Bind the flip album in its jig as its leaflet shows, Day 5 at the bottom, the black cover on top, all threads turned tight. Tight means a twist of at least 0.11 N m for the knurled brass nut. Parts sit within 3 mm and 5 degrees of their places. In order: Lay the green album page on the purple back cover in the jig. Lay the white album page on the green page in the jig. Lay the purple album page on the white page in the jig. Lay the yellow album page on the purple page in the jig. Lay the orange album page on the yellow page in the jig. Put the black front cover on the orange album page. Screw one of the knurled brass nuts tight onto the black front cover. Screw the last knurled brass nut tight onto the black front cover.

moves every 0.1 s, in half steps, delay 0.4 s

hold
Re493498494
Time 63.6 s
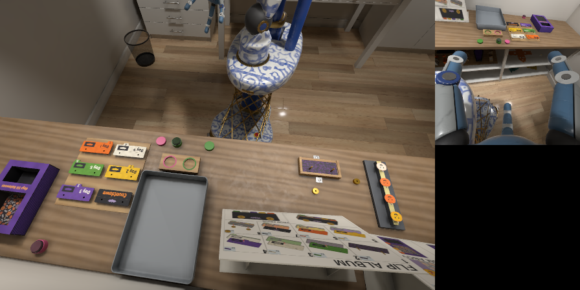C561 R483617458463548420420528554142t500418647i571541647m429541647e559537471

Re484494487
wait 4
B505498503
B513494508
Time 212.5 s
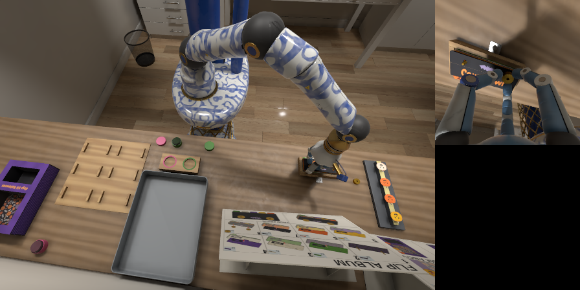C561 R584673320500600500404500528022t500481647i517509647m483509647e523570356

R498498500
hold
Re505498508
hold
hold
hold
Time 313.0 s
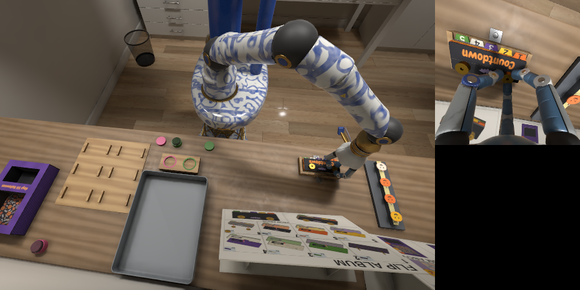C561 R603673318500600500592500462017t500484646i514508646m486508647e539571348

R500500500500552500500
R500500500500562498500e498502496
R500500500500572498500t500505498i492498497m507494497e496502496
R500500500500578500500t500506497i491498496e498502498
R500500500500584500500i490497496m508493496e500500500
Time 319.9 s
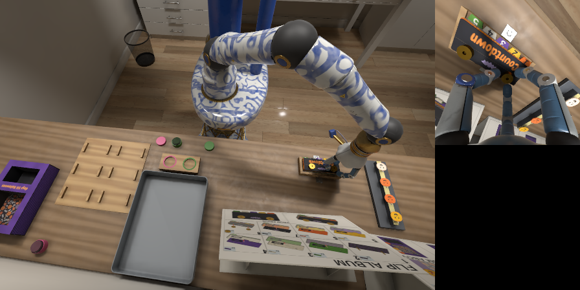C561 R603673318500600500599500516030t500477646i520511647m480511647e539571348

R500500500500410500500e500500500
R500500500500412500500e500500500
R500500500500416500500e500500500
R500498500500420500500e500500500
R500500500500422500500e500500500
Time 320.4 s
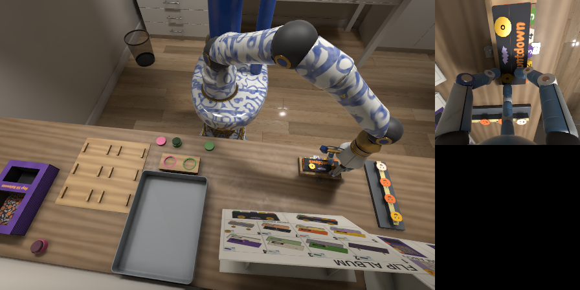C561 R604673318500600500553500585030t500477646i520511647m480511647e539571348

R498500500500426500500e500500500
R498500500500432500500e500498500
R500498500500436500500
R500498500500440500500e502500500
R500500500500446502500
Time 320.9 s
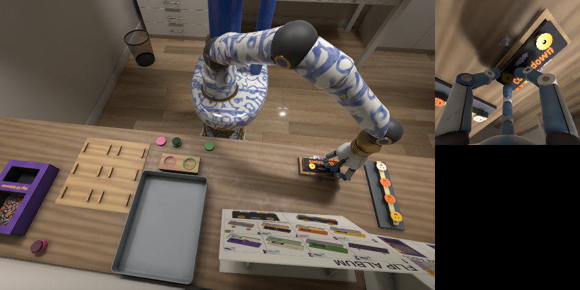C561 R604673318500600500484500599030t500477646i520511647m480511647e539571348

R500500502500452500500e502498504
R500500500500458500500
R500498500500464500500
R500500500500470500500e500500502
R498500500500476500500
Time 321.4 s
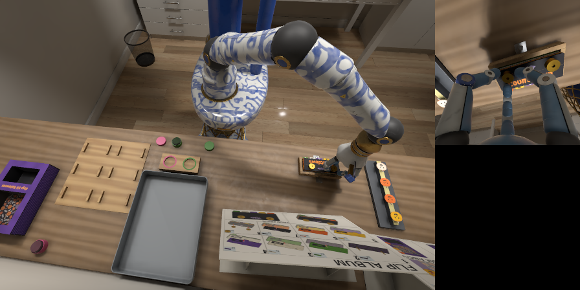C561 R604673318500600500437500577030t500477646i520511647m480511647e539571348

R500498502500480500500
R500498500500486500500
hold
hold
R500500498i498499500m501499500
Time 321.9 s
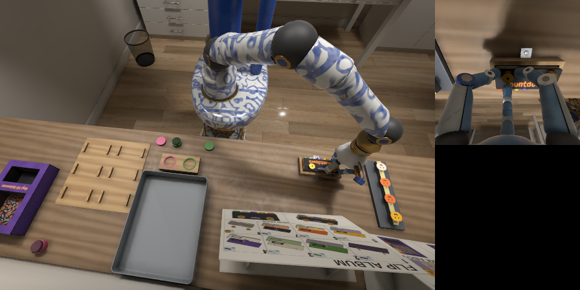C561 R604673318500600500419500559030t500477646i520511647m480511647e539571348

R500502498t500504501i495497500m505497500
hold
Rt500505500i495497500m505497500
Rt500506500i495497500m505497500
Rt500506500i497499500m503499500
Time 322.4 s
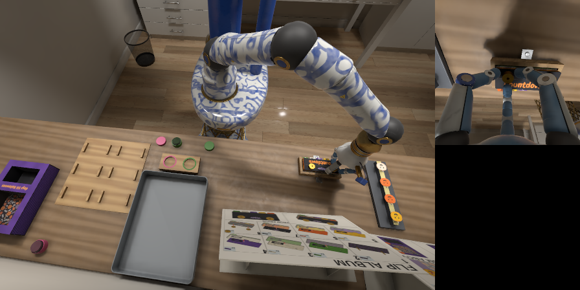C561 R604673318500600500417500556027t500478646i519510647m481511647e538571348

Rt500503500i499500499m501500499
Rt500505497i491495495m509495495e493506489
R498502500t500511493i483491490m516491490
Rt500515491i478488487m521488487
Ri480489488
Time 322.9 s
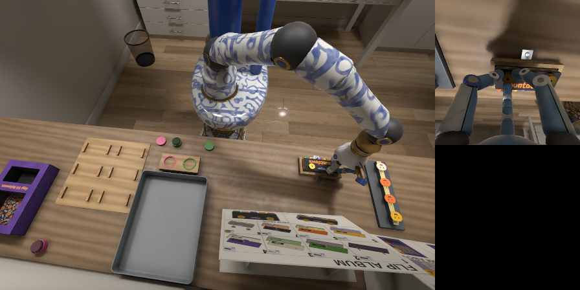C561 R604673318500600500417500556018t500484648i515509648m485509648e538571348

hold
Rt500514493
R500498500500506500500
R500498500500522500500
R500498500500542500500e500500500
R500498500500558500500e498502498
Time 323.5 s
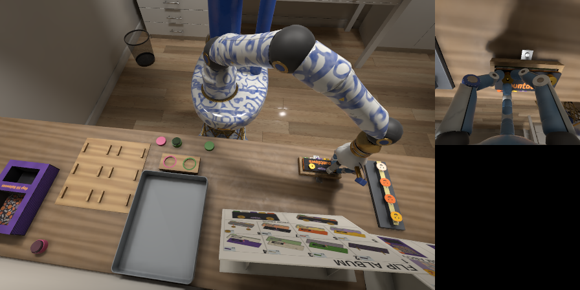C561 R604673318500600500417500556015t500485646i513507646m486507646e537572346

R500500500500572500500i479492489e498502498
R500500500500578500500e500502498
R500498500498574500500e498500498
R500498500498562500500i478494488m518487488
R500500500500544500500
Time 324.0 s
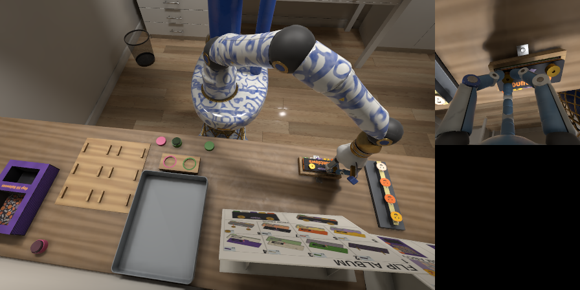C561 R604673318500600500446500584015t500485646i514505646m487509646e537572346

R500500500500524500500t500510495i483497492m513489492
Rm512490493e496500496
R500498500500502500500i483498492
Rt500511495i482496491m515488491
R500500502t500513494i480495490m517487489
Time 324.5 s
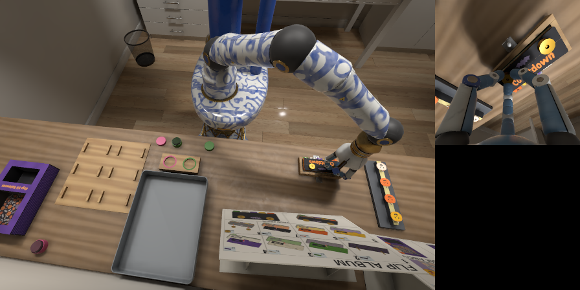C561 R604673318500600500491500600015t500485646i514506647m487509646e538572347

R500500502500502498500t500514493i478493488m519486488
R500500500500514498500i478494488
R500498500500534500500e500502500
R500498500500556500500m519487488
R500500500500568500500e500502500
